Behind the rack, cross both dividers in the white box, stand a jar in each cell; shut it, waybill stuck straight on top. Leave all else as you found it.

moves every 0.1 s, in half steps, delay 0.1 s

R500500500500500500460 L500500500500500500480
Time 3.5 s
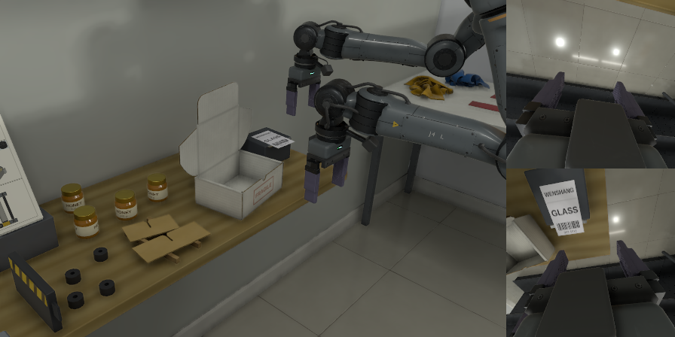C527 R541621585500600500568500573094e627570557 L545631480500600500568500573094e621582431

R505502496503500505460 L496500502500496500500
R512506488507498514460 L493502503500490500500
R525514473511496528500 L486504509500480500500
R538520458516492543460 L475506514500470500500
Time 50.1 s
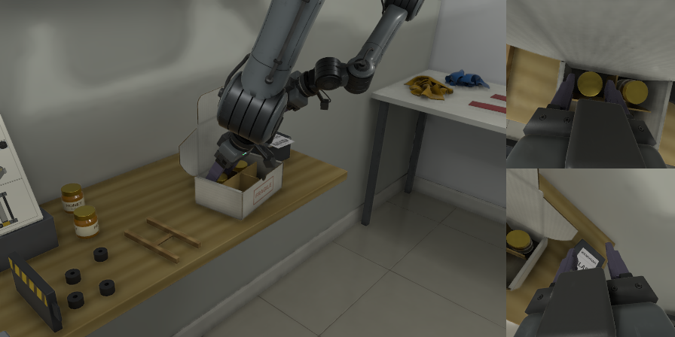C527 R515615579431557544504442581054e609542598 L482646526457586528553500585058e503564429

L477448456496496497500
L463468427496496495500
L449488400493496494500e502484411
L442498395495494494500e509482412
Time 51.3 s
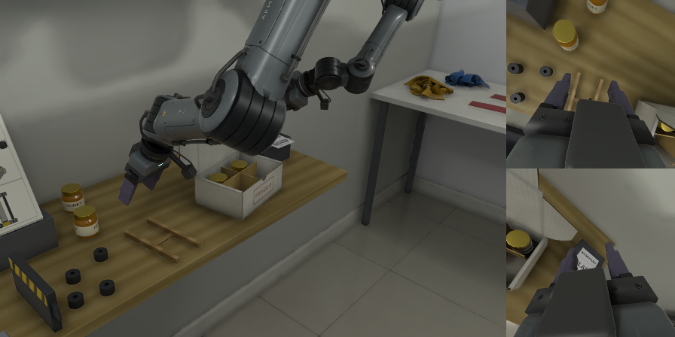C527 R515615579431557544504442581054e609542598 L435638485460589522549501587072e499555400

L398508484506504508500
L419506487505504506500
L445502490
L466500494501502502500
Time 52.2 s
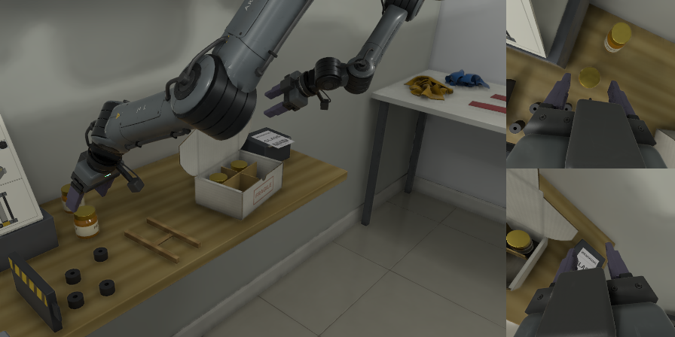C527 R515615578431557544504442581054e609542598 L410640481456585527553500585072e489553407

L496508502
L491516504
L487526510
L487534510
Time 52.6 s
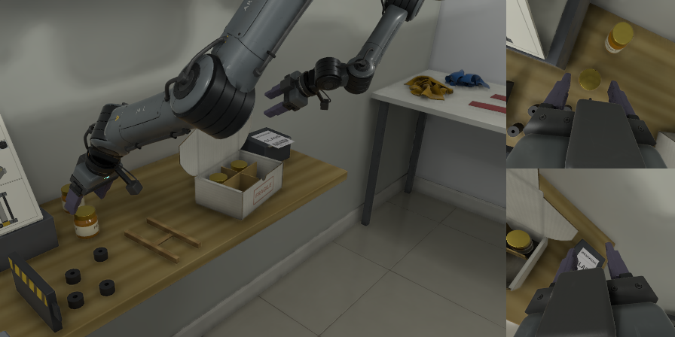C527 R515615578431557544504442581054e609542598 L409643482456585527553500585072e489553409

L490536507
L496534502500500500473
L500524500
L499514498
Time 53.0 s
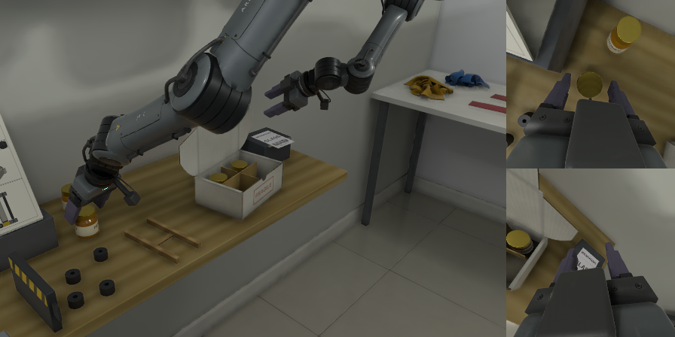C527 R515615579431557544504442581054e609542598 L407650483456585527553500585072e487554416

L500506500
hold
hold
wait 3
L500490500
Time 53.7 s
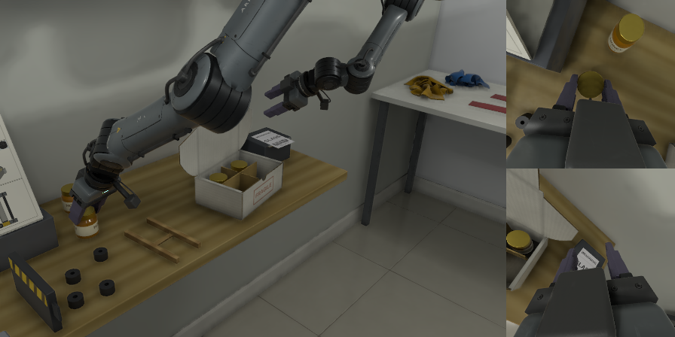C527 R515615578431557544504442581054e609542598 L407651483456585527553500585047e487555418

L500474500
L498446501
L504422500
L526418503e505484445
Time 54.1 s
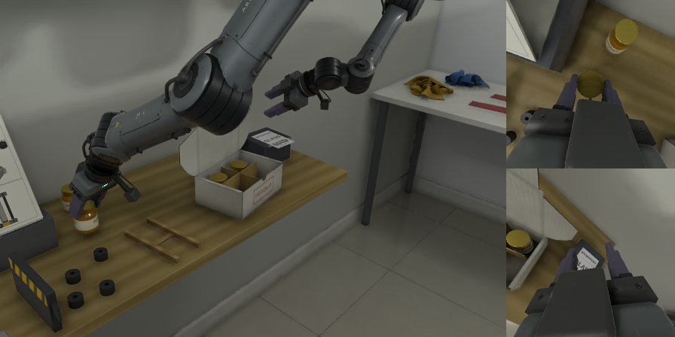C527 R515615579431557544504442581054e609542598 L408645483456586527553500585047e488554413

L550428508
L583454512
L611476516
L627488518
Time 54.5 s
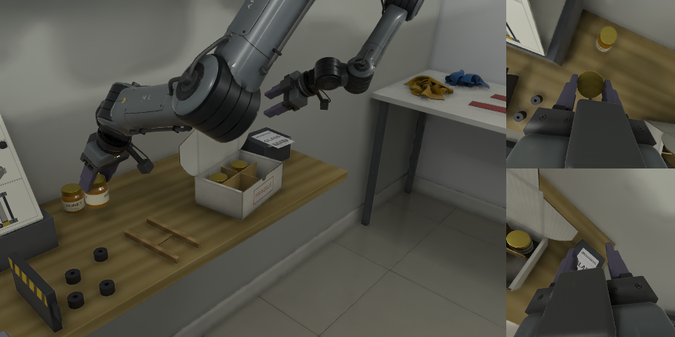C527 R515615578431557544504442581054e609542598 L418630485456585527553500585047e492552401

L628490519
L627492522
L628494528e521502484
L621496541
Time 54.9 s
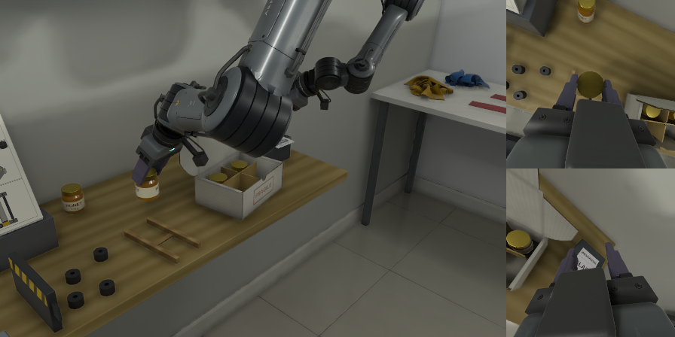C527 R515615578431557544504442581054e609542598 L447628489456585527553500585047e501553393

L613496553
L606498570
L600500581
L595500590e481528597
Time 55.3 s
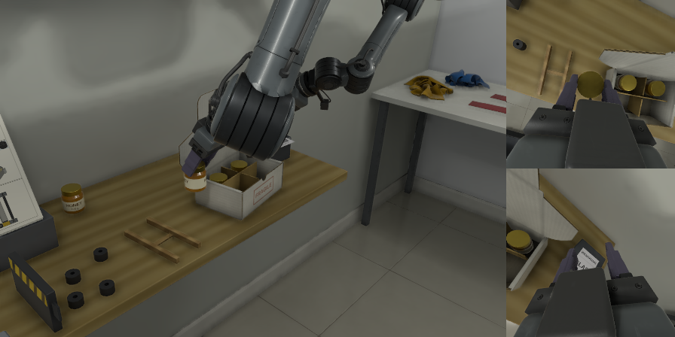C527 R515615578431557544504442581054e609542598 L473627501456586527553500585047e502556399

L594502593e484524611
L592502592500502500500e495520617
L591502590e508516616
L579500580e517510602
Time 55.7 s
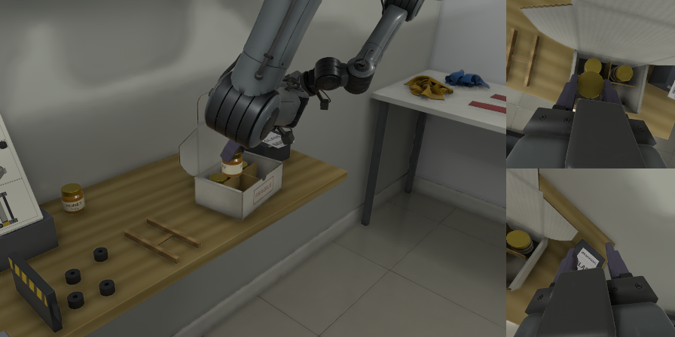C527 R515615578431557544504442581054e609542598 L494628521456585528553500585047e499562424

L565500564
L544500543
L527500525
L510498513
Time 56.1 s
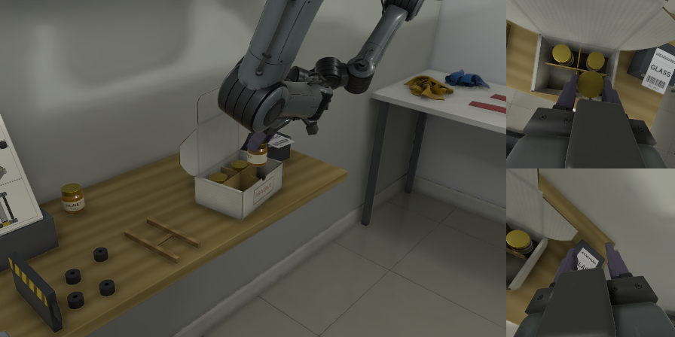C527 R515615579431557544504442581054e609542598 L508628536456585528553500585047e503564442

hold
hold
hold
hold
L500506500
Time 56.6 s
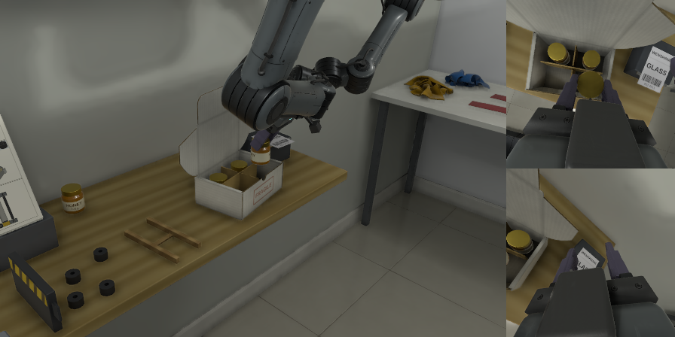C527 R515615578431557544504442581054e609542598 L510628538456585528553500585047e504564444

L500514500
L499526503
L497540504
L500552500
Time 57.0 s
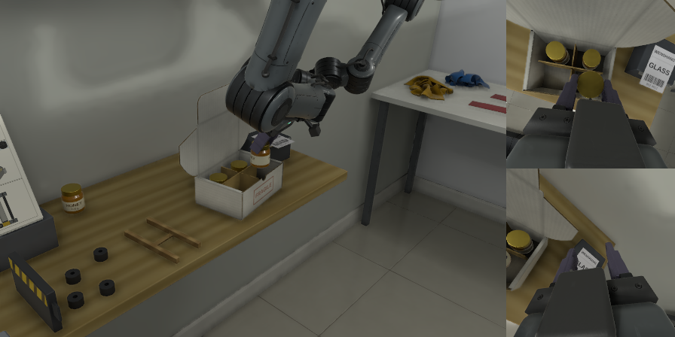C527 R515615578431557544504442581054e609542598 L509631538456585528553500584047e507565443

L502558499
L500556500
L500548500
L500538500
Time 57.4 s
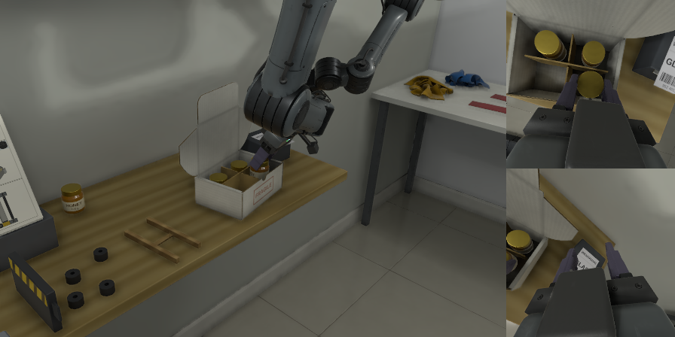C527 R515615578431557544504442581054e609542598 L509644538456585528553500585047e514567443

L500526500
L500514500
L500508500500500500511
hold
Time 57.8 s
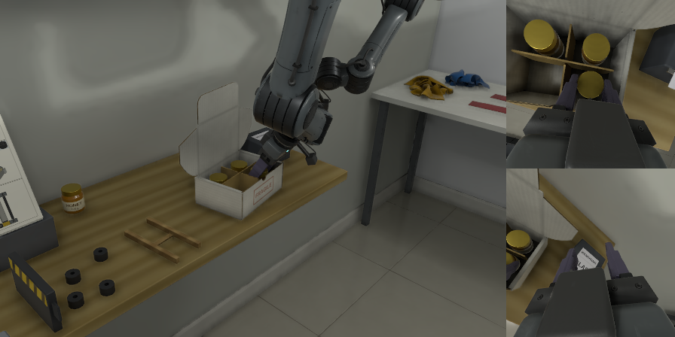C527 R515615578431557544504442581054e609542598 L509650538456585528553500585047e517567445

hold
hold
hold
hold
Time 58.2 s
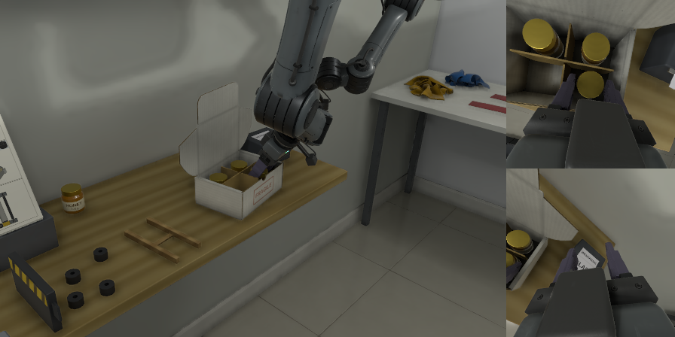C527 R515615578431557544504442581054e609542598 L509651538456585528553500585058e518567445

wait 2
L500484500
L499466498500500500514
L491446491e464494479
L479434479e447490467
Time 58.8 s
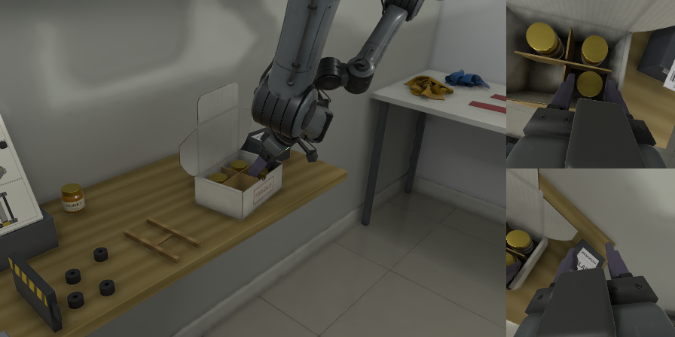C527 R515615579431557544504442581054e609542598 L509647538456585528553500585058e516567444

L452448454500500500500
L429472429
L411490409
L404498404
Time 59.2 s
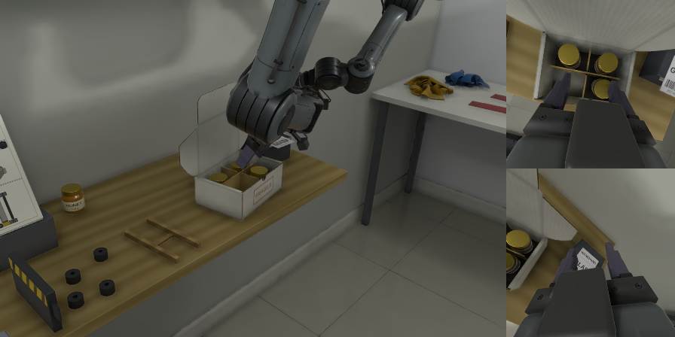C527 R515615579431557544504442581054e609542598 L500636528457586528554500584072e506565431

L402500404501500502500e480472390
L401500407e481466398
L398498415e488466413
L396498429501500502500e489468434
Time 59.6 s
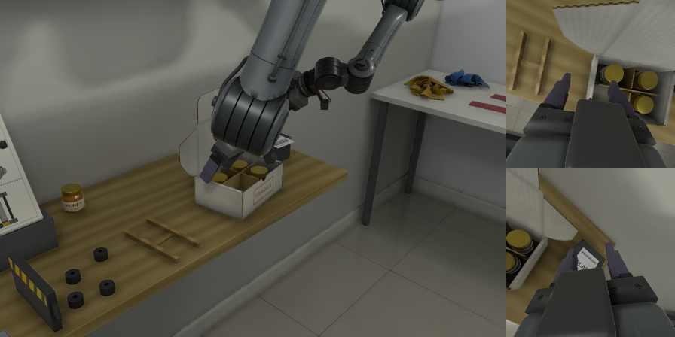C527 R515615578431557544504442581054e609542598 L478636507456585528554500584072e501559407

L390494454e485476463
L383492477e481486491
L375490501e474496521
L370488519e466502545
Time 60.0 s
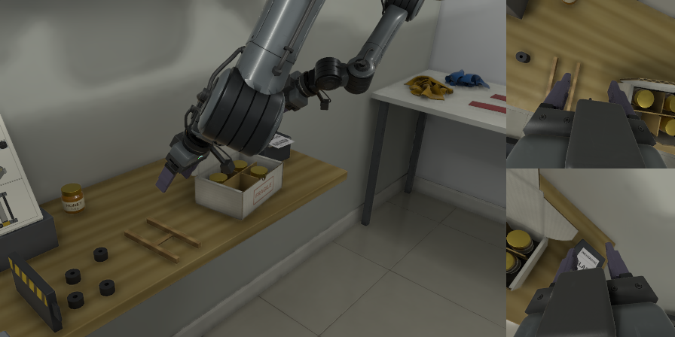C527 R515615578431557544504442581054e609542598 L454635495455585528554500584072e498554398

L369486531501500502500e459502559
L369486531e454498568
L369486531e451490576
L371486532e448484582
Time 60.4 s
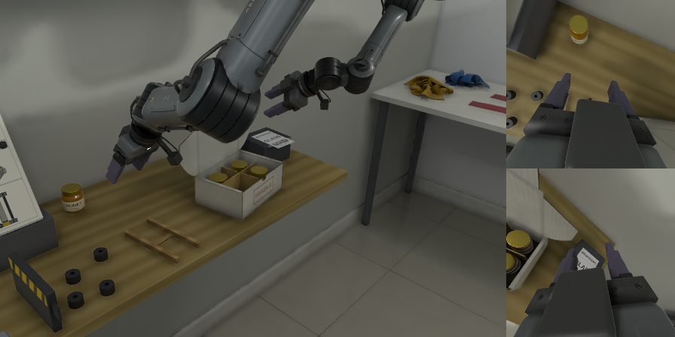C527 R515615578431557544504442581054e609542598 L425632500454584529554500584072e489554410

L387486527e451478576
L410490520e461476567
L438494514501500502500e472480548
L462496509
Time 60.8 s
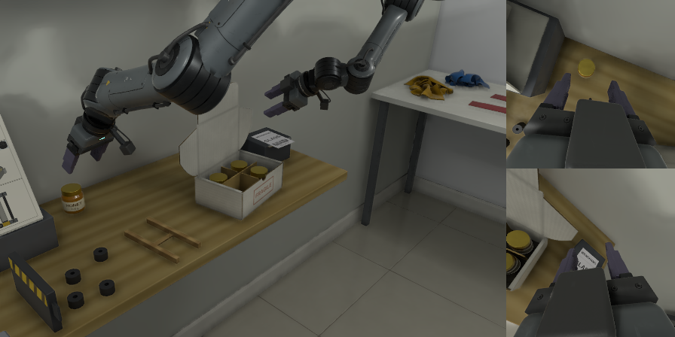C527 R515615578431557544504442581054e609542598 L399629506455584529554500584072e479550427

L483498501
hold
hold
hold
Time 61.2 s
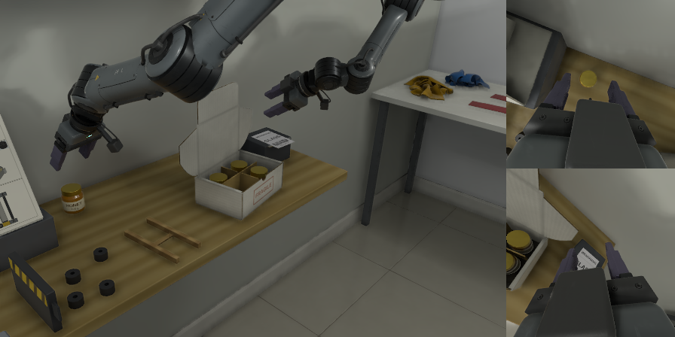C527 R515615578431557544504442581054e609542598 L394628507454584530554500584072e476548431

hold
R500502500 L500502500
R500510500e496510502 L500512500e501510502
R500526500e496526502 L500526500e500526500
R500540500e498538501 L502540499e500538500
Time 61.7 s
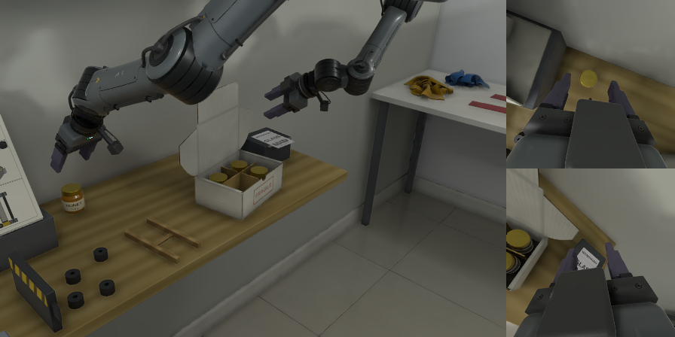C527 R515617578431557544504442581054e608543598 L394631507454584529554500584072e476548431

R500544500e499542498 L500544500e501540502
R500538500e500540500 L500540500e501540502
R500526500e501532502 L500526500e498534496
R500512500 Le498516496
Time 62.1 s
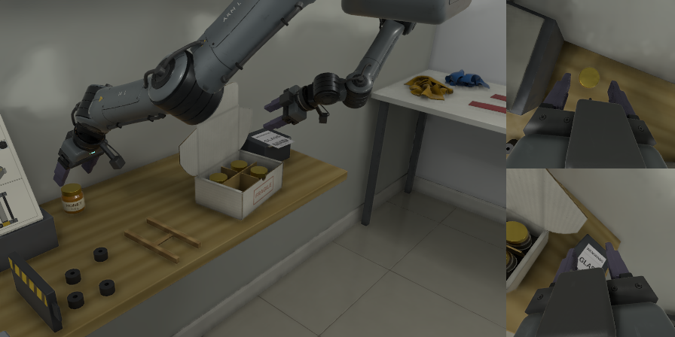C527 R515626578431557544504442581054e608552598 L394640507454584529554500584072e476557432

hold
hold
hold
L500502500
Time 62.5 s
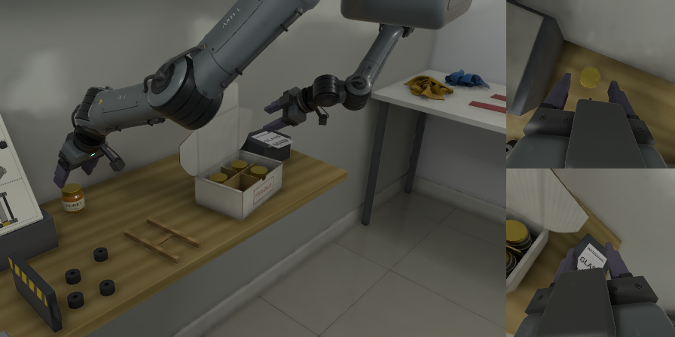C527 R515627578431557544504442581054e608554599 L394640507454584529554500584072e476559431

L498502501
L495508504
L490516507
L485526509
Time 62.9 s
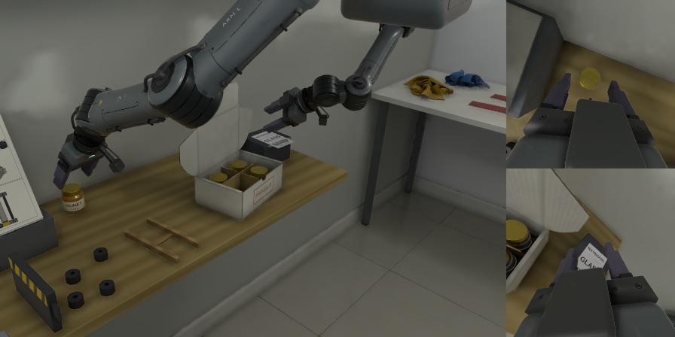C527 R515627578431557544504442581054e608554598 L394642508454584529554500584072e476559432

L484534512
L491536509
L495532504500500500473
L497524499
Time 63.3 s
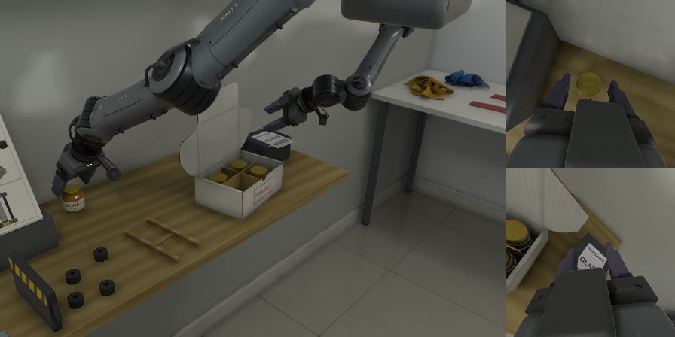C527 R515627578431557544504442581054e608554598 L391649510454584530554500584072e475557442

L500514500
L500506500
hold
L500500500
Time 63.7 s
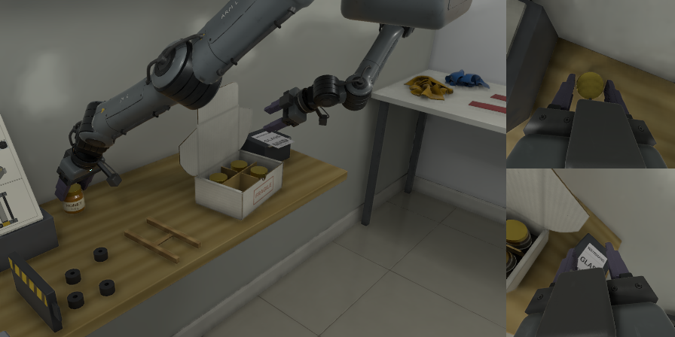C527 R515627578431557544504442581054e608554598 L391652510454584530554500584050e475556447

hold
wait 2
L500490500
L500474500
L500448500
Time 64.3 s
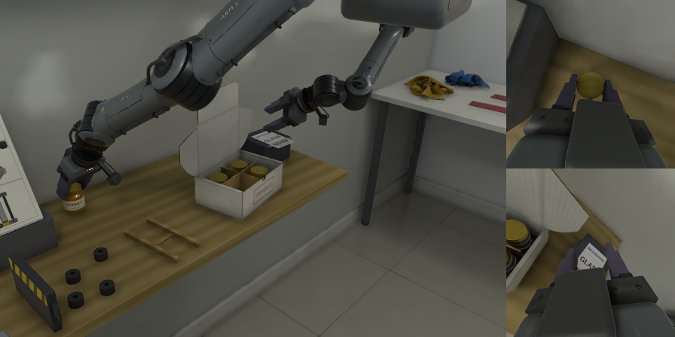C527 R515627578431557544504442581054e608554598 L391650510454584529554500584049e475556446

L504426498
L519420493
L543428489
L577452481
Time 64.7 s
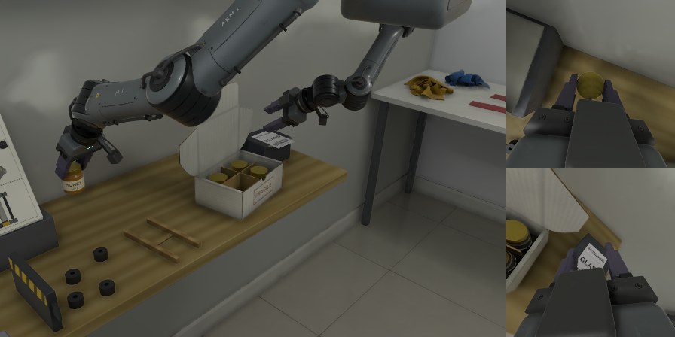C527 R515627578431557544504442581054e608554598 L394635509454584529554500584049e475558433

L603474474e537522414
L619490471e543518413
L622494469e548512418
L627496469e546506423
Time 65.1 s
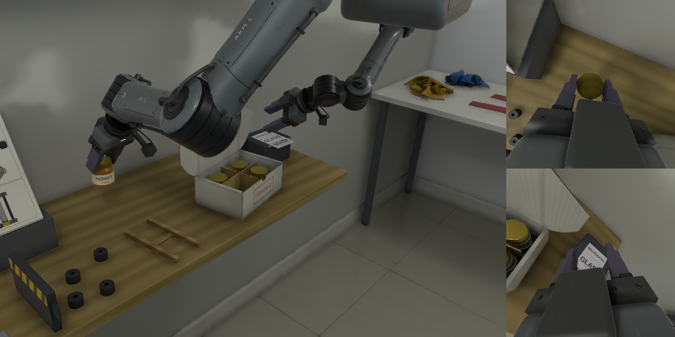C527 R515627578431557544504442581054e608554599 L417629503454584529554500584049e484563414

L627496469e542500430
L627496469e538492434
L625496475e528486443
L622496487e514486460
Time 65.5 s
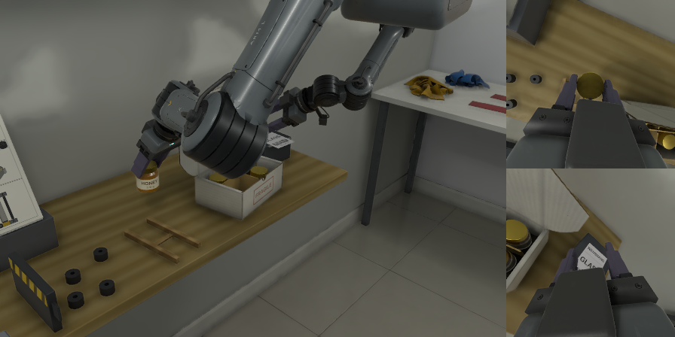C527 R515627578431557544504442581054e608554599 L445628496454584529554500584049e493562397

L618496502e499490483
L610498523e483498515
L604500542e467506548
L600502559502498499500e454514586
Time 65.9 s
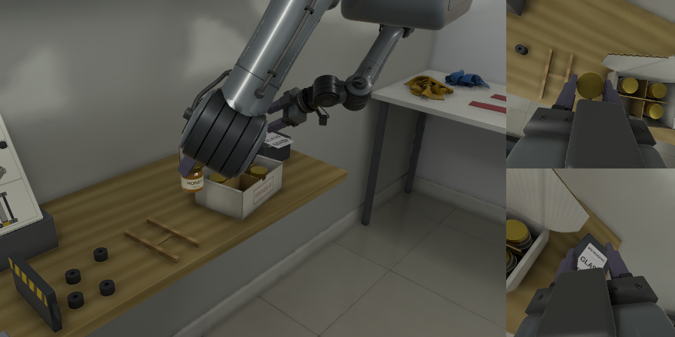C527 R515627578431557544504442581054e608554599 L471627499454584529554500584049e493560394

L598504569e450514616
L586504566499500498500e460510618
L571502553e475506602
L549502534
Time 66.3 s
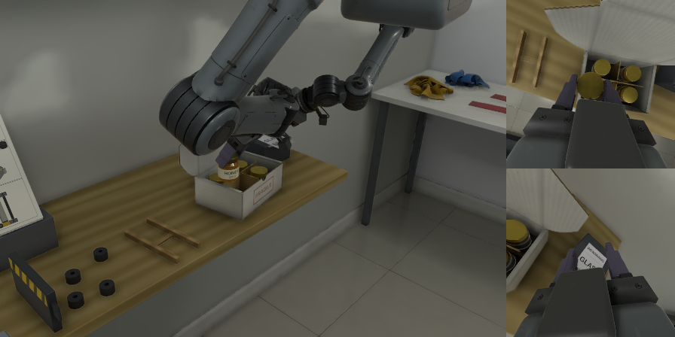C527 R515627579431557544504442581054e608554598 L490628514454584529553500585049e483563416

L532500521500500500500
L516500510
hold
R500500500
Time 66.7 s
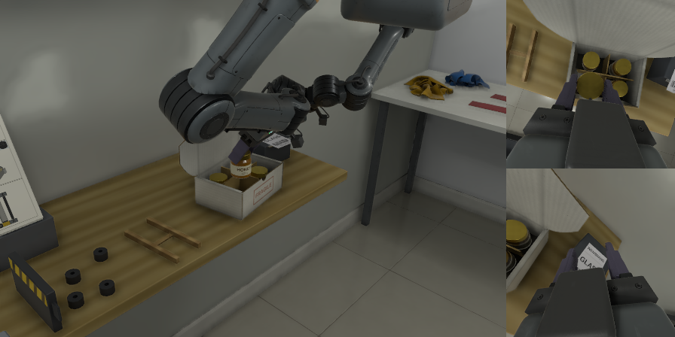C527 R515627578431557544504442581054e608554599 L496628518454584529553500585049e481563428

hold
hold
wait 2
L500506500
L498514501
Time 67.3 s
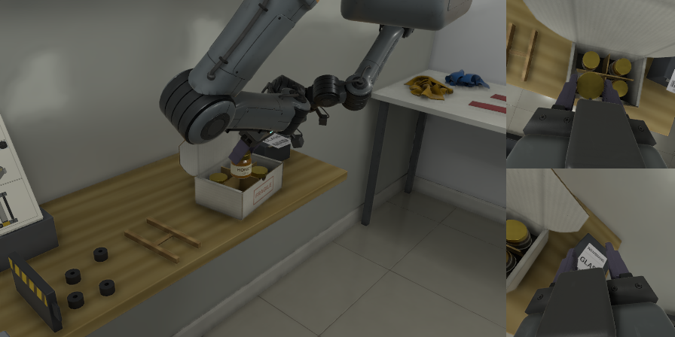C527 R515627578431557544504442581054e608554599 L496628518454584529553500585049e481563427

L499528503
L498540501
L500552500498502501500
L500556500
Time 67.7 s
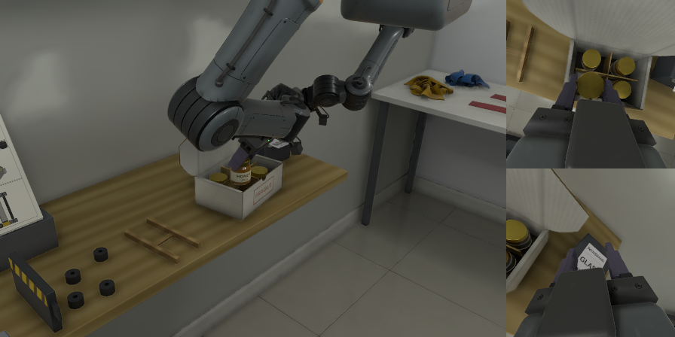C527 R515627579431557544504442581054e608554599 L496634518454584529553500585049e485566426

L500556500500500500500
L500550500
L500538500
L500526500
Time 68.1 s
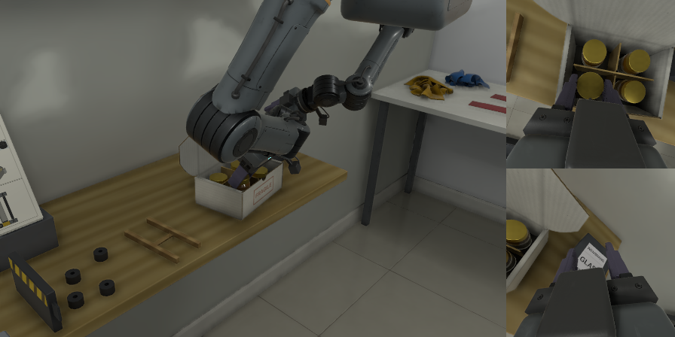C527 R515627578431557544504442581054e608554599 L496646518454584529553500585049e492570425

L500514500
L500508500500500500510
L500502500500500500509
L500500500
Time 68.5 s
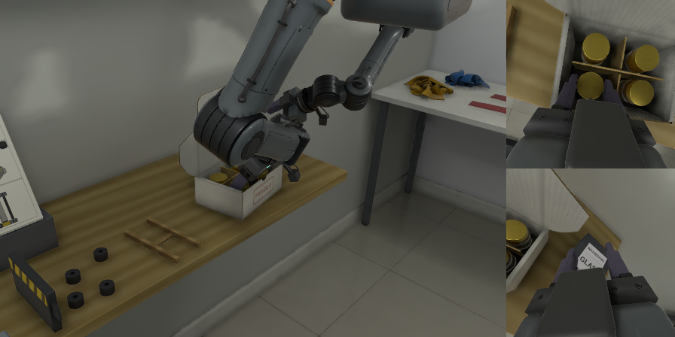C527 R515627578431557544504442581054e608554599 L496651518454584529554500584049e494572425

hold
hold
hold
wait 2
L500486500
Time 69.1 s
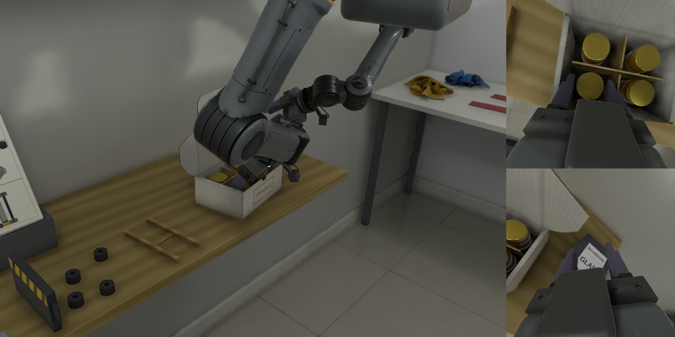C527 R515627578431557544504442581054e608554599 L496651518454584529554500584058e494572425

L500470500
L496448500503504501500
R496496497 L492432497504508503497e455470488
R491490491 L479432492508520507500e445460477
